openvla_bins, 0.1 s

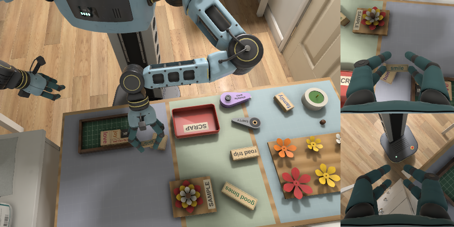R -418 -91 883, 29 9 95, 81 51 -30, 26, tips 19 -21 131, 19 21 131, -19 21 131, -19 -21 131. L -69 96 771, 15 87 47, -98 20 -5, 26, tips 19 23 130, 19 -20 129, -19 -32 131, -19 32 131. Base. Camera 825, -5 -44 -90

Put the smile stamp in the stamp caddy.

128 128 128 128 128 128 59 128 128 128 128 128 128 128 128 128 128 128 128 110 120 133 128 128 129 59 128 128 128 128 128 128 128 128 128 128 128 128 128 128 128
